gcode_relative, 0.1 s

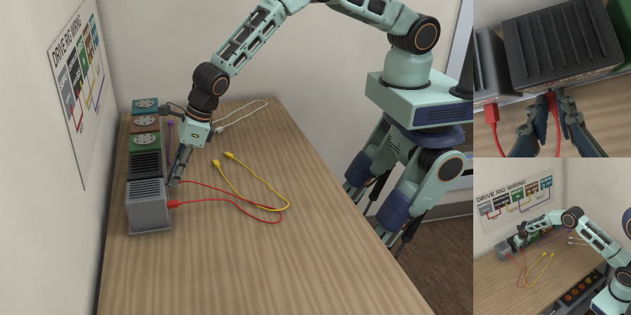R 747 161 58, 41 0 -91, 0 -100 0, 15. Base. Camera 736 1088 649, -14 -85 -51, -98 19 -3

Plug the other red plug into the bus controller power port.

G91 G1 X1.6 Y-0.1 Z0.0 A0.0 B0.0 C0.0 S0.0
